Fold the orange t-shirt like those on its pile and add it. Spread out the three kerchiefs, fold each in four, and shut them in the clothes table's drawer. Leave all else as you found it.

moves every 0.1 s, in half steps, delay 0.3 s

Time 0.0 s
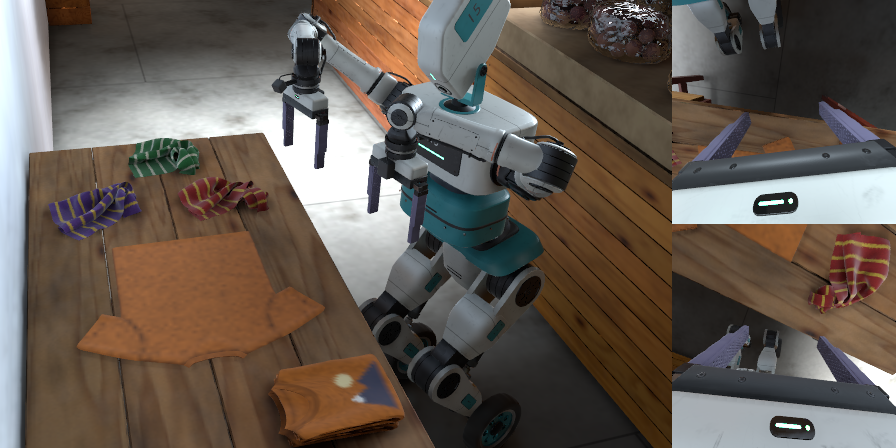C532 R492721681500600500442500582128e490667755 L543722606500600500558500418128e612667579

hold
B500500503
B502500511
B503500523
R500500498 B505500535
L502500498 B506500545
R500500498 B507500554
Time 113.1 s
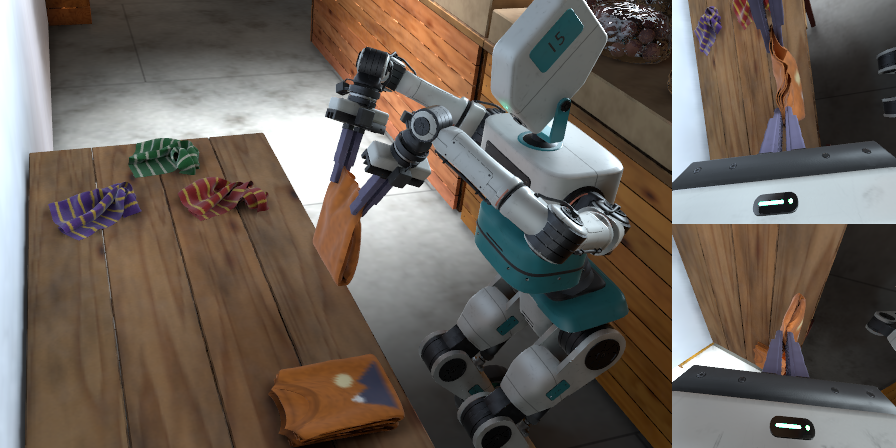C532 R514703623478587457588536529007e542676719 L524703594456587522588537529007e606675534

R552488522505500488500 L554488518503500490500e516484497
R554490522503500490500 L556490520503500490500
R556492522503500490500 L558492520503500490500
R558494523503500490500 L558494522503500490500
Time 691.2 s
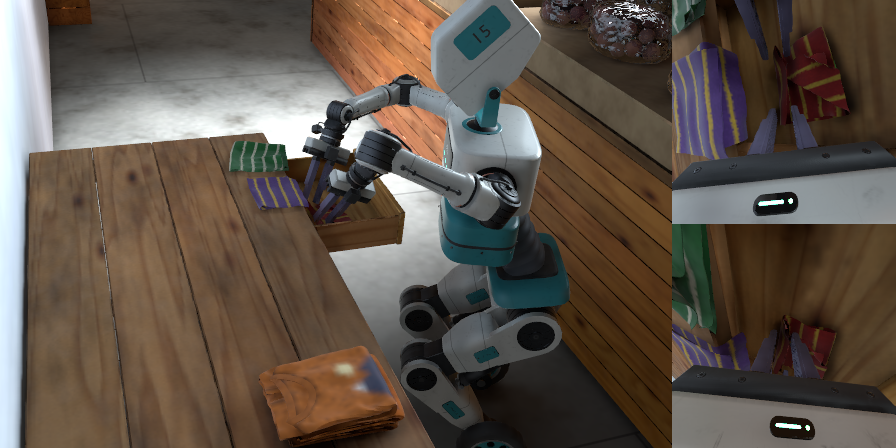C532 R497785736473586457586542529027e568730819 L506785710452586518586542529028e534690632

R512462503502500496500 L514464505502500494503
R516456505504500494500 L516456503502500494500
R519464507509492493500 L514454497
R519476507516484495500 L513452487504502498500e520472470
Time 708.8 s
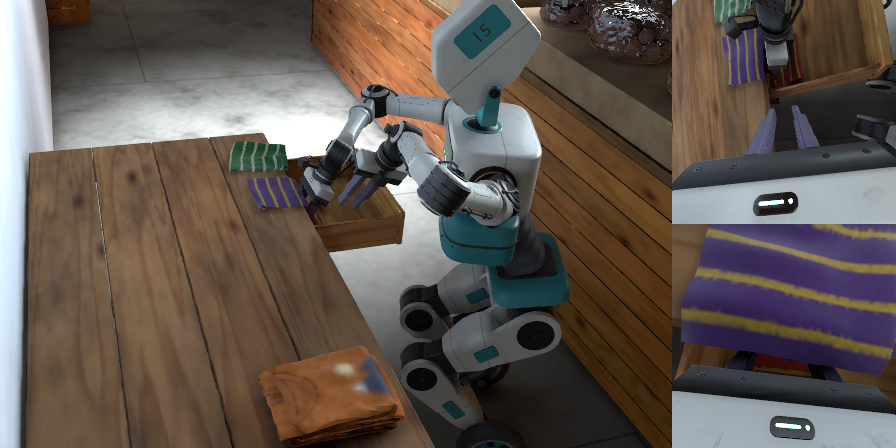C532 R483794709451586484469500595068e543728790 L521749674455585528588537529031e563685581

R521466508500500500495
R533458515500500500504
R544454521500502498506
R542458523496508496500
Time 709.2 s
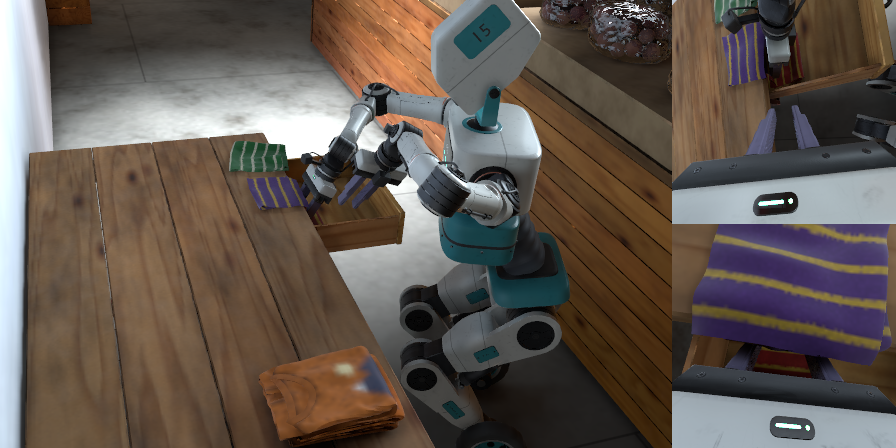C532 R485790710450585483469500595064e544726793 L521749674455585528588537529031e563685581

R534466521490516495497 L498500502500500502500
R528474524485522493500
R524476524483524493500 L498500502498500502500
R524480526483526493500 L498500504498500502500
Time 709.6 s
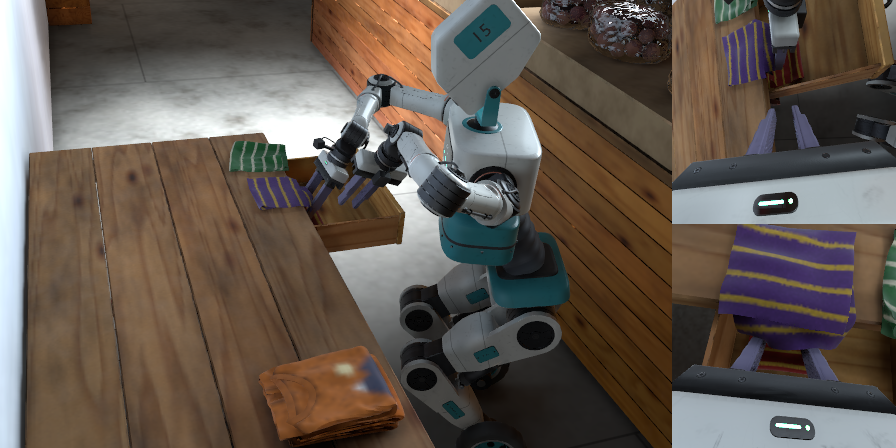C532 R493782714450585483471502596059e547722798 L521749674455585528588537529031e563685581

R520482528483528493497 L498500506498500502500
R518482527481528493500 L498502506500500502500
R516484527481526493500 L496502506500500502500
R512484525481526493500 L497500508
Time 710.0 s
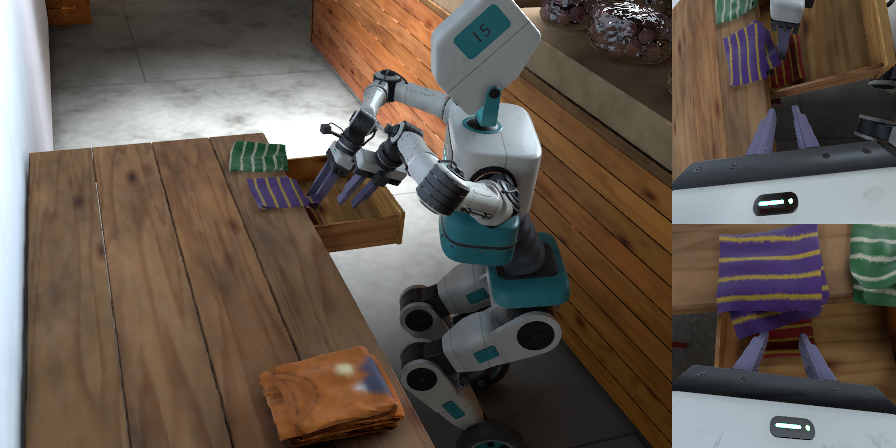C532 R498776720451585482489515598056e552721804 L520749674453584527587539529031e563684582

R510484523481526491496 L497500510498500502500
R506484520483526491500 L497502510498500504500
R503484518483526493500 L495502510
R499482512481526493500 L495502510500500504500
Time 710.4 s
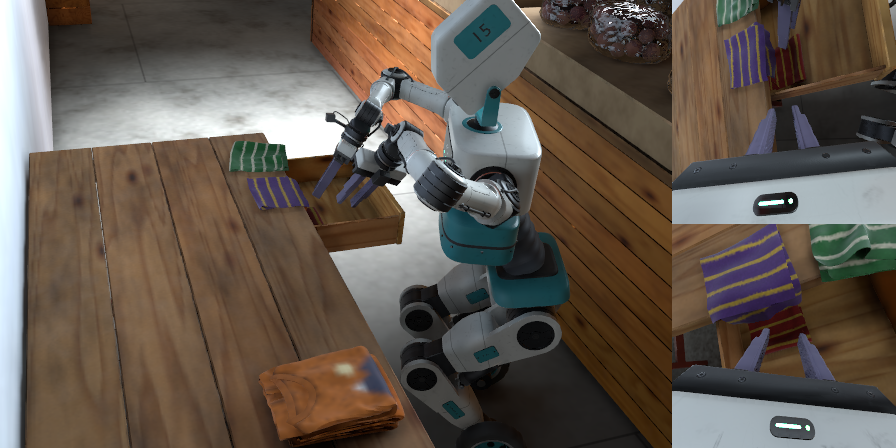C532 R502772726451585480511529595053e557722811 L520749676452584527587540529031e561683584

R497480508479524494495 L495502512498500506503
R494478506475522494500 L493504515495500508500
R494478506473520494500 L488504521495498510500
R494476504476520496500 L486504527495498512500e486478545
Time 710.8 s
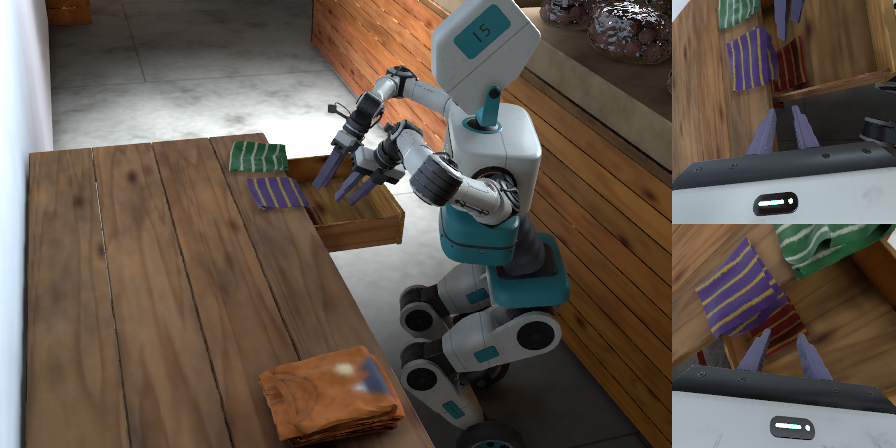C532 R503768730452585477533542585044e562722815 L519750679450582526585543529031e559681588

R494476502475520494496 L484506529495500512500e484478549
R494476502473518494500 L483506533495500512500e478482554
R492480503474518496500 L481508536495498510500e475484558
R494486504475520494500 L479512536495498510500e477488560
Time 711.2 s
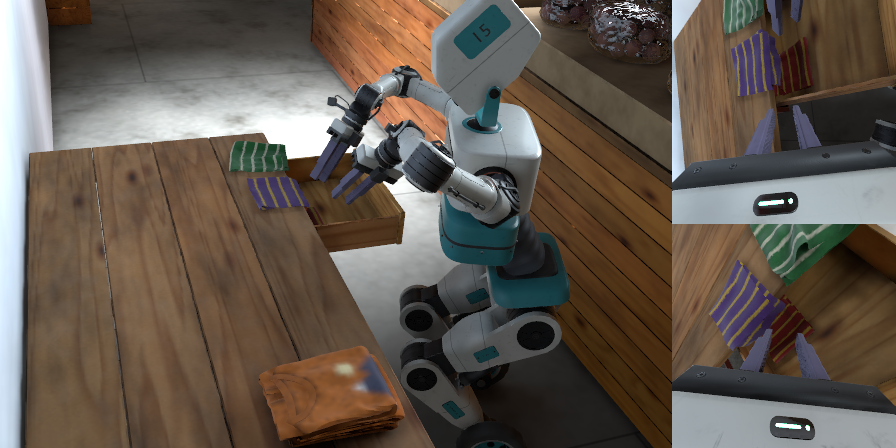C532 R501763731451582469547554569040e566723818 L516751684443579522581551527034e555677597

R494486502475520494497 L477512536495500512503
R490492499474518496500 L473512538495500514500
R485496493472518498500 L471514540493500515500
R477496490472518498500 L467516543493498517500
